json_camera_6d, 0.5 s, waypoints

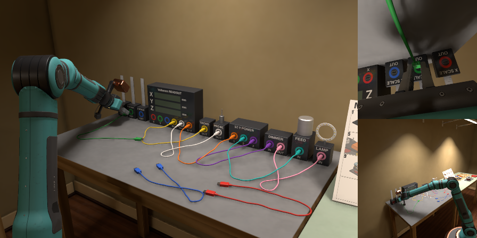R -267 -35 1644, 48 38 79, -80 -18 57, 16. Camera 561, -3 -94 -34
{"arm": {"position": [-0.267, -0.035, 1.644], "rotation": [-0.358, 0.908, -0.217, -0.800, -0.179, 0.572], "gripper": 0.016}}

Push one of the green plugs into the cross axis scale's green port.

{"arm": {"position": [-0.259, -0.038, 1.654], "rotation": [-0.359, 0.907, -0.219, -0.800, -0.179, 0.573], "gripper": 0.000}}
